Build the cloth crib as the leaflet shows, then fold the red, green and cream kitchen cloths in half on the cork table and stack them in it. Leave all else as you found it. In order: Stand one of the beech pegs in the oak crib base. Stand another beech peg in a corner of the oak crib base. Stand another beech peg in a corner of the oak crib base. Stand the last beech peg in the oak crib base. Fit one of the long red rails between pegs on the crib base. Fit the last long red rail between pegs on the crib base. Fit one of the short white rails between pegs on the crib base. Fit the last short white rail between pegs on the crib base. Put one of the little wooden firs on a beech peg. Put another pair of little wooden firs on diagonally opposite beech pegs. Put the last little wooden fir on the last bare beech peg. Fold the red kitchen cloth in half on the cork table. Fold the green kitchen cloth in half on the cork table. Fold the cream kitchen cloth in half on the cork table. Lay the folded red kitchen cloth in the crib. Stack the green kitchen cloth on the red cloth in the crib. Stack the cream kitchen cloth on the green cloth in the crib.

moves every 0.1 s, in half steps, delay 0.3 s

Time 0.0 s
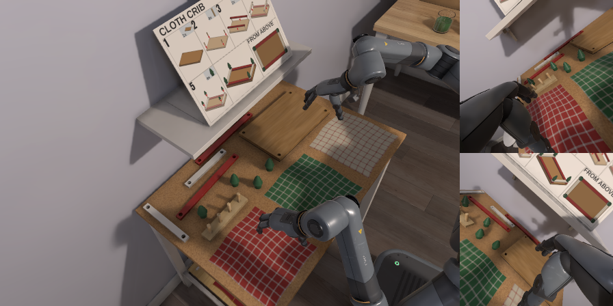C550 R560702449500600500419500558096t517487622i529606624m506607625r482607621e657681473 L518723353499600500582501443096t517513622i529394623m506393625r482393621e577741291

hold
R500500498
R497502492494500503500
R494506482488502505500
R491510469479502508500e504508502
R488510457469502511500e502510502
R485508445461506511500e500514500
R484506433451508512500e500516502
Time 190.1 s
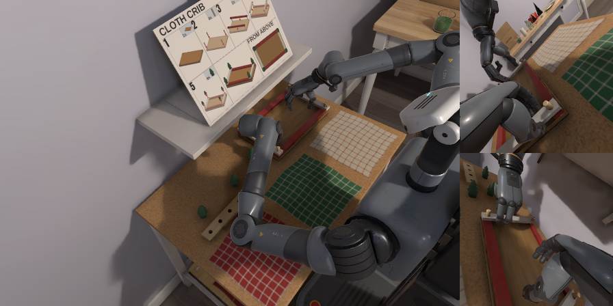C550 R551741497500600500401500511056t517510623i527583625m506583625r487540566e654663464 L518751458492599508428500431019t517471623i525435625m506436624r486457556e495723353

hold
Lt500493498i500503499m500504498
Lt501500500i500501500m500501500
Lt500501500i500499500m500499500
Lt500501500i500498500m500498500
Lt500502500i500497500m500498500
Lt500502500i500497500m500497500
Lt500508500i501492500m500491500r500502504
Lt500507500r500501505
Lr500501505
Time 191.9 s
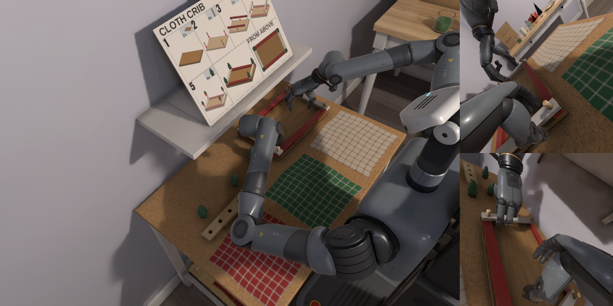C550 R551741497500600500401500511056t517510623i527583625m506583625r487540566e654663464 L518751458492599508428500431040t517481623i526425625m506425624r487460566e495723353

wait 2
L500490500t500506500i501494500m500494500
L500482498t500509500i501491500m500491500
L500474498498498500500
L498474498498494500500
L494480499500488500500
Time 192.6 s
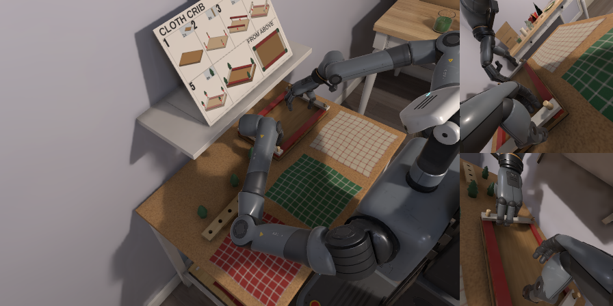C550 R551741497500600500401500511056t517510623i527583625m506583625r487540566e654663464 L518749458492599509428500431046t517484623i526422625m506422625r487459567e494722353

L490490497500484498500
L488498497500482498500
L488500497500480498500
L488500497500480498500
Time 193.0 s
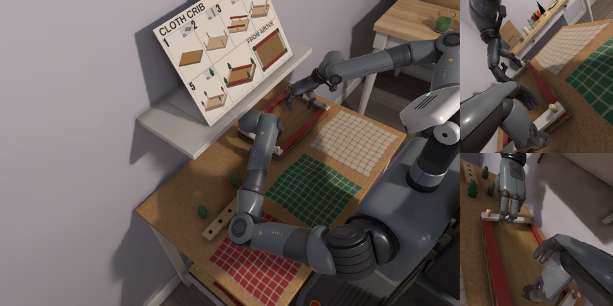C550 R551741497500600500401500511056t517510623i527583625m506583625r487540566e654663464 L517745458491599507431499427057t517490623i527416625m506416624r487459567e494721353

L488500497500480498500
L490500497500482498500
L490500497500482498500
L488502497500480498500
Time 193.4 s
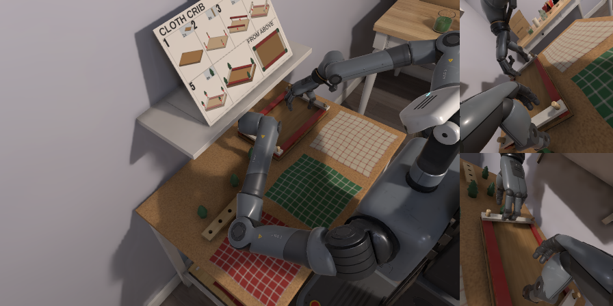C550 R551741497500600500401500511056t517510623i527583625m506583625r487540566e654663464 L514745457492600506444500417057t517490623i527416625m506416624r487459567e493722350

L488502497500480498500
L488500497500480498500
L488500497500480498500
L488500497498480498500
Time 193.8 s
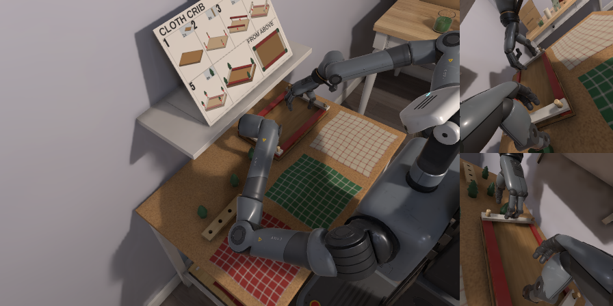C550 R551741497500600500401500511056t517510623i527583625m506583625r487540566e654663464 L512745456493600505455501411057t517490623i527416625m506416624r487459567e493723349

L488500497498480498500
L488500497500482498500
L488500495500482498500
L488500497500480498500
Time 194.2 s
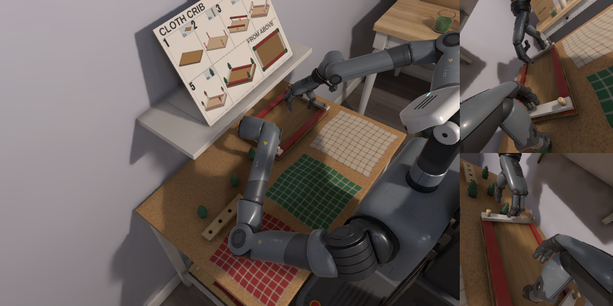C550 R551741497500600500401500511056t517510623i527583625m506583625r487540566e654663464 L509745456494600503468501405057t517490623i527416625m506416624r487459567e493725347

L488500497500480498500
L490500497500480498500
L488500497500480498500
L488502497500480498500
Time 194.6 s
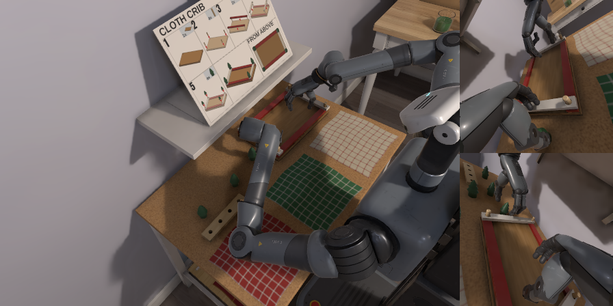C550 R551741497500600500401500511056t517510623i527583625m506583625r487540566e654663464 L506745455496600502485501401057t517490623i527416625m506416624r487459567e493726346

L488500497500482498500
L490500497500482498500
L490500497500480498500
L488500497500480498500
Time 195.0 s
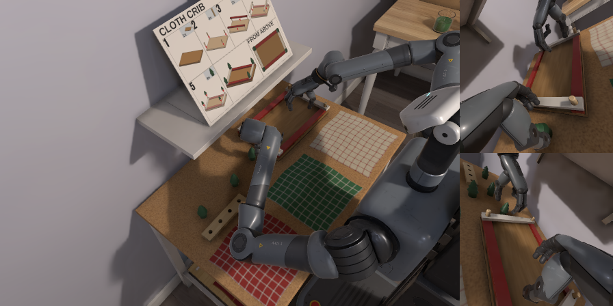C550 R551741497500600500401500511056t517510623i527583625m506583625r487540566e654663464 L504745454497600501498501400057t517490623i527416625m506416624r487459567e494727345

L488500497498480498500
L488504497498480498500
L490508497500480498500
L494522497500482500500
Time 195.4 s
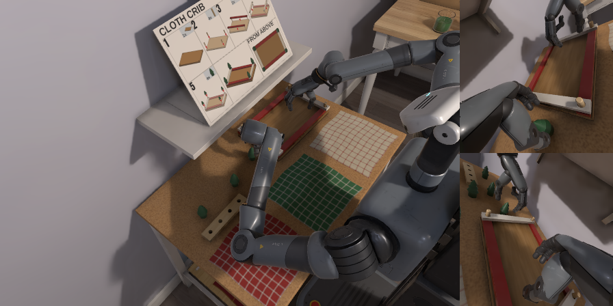C550 R551741497500600500401500511056t517510623i527583625m506583625r487540566e654663464 L502745454499600501512501401057t517490623i527416625m506416624r487459567e494728345

L498532498498482500500
L498536500498484500500
L500532500498488500500
L500522500498492500500
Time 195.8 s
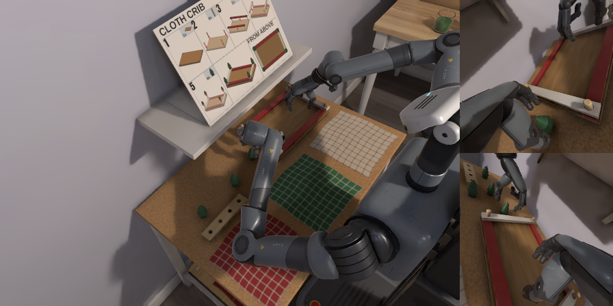C550 R551741497500600500401500511056t517510623i527583625m506583625r487540566e654663464 L500747453500600500526500403057t517490623i527416625m506416624r487459567e496730345

L500514500500494500500
L500508500500496500500
L500504500
L500502500
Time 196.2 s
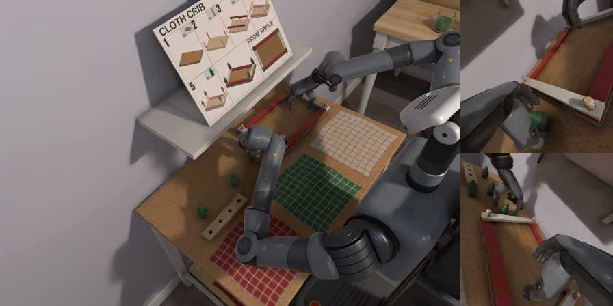C550 R551741497500600500401500511056t517510623i527583625m506583625r487540566e654663464 L499754453500600499535499406057t517490623i527416625m506416624r487459567e498732345

hold
hold
hold
L502506498
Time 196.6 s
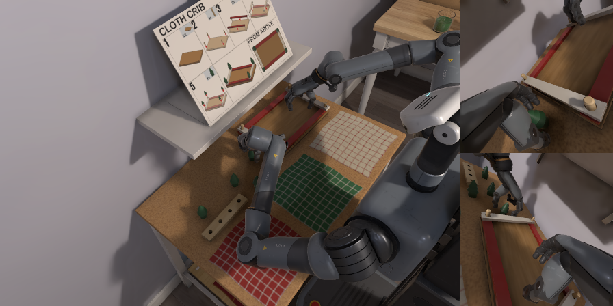C550 R551741497500600500401500511056t517510623i527583625m506583625r487540566e654663464 L499755453500600499537499407057t517490623i527416625m506416624r487459567e498733345

L502512496
L502514496
L502510498
L502506498
hold
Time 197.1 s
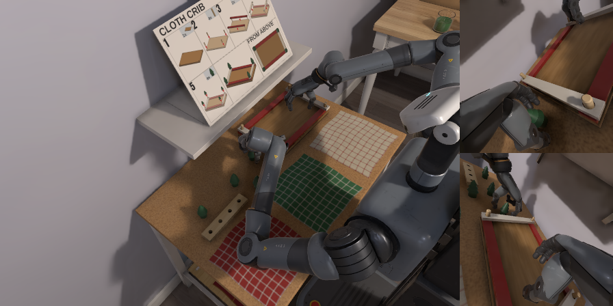C550 R551741497500600500401500511056t517510623i527583625m506583625r487540566e654663464 L500757453500600499537499407057t517490623i527416625m506416624r487459567e498733344

hold
hold
hold
Lt500493500i499506500m500505500
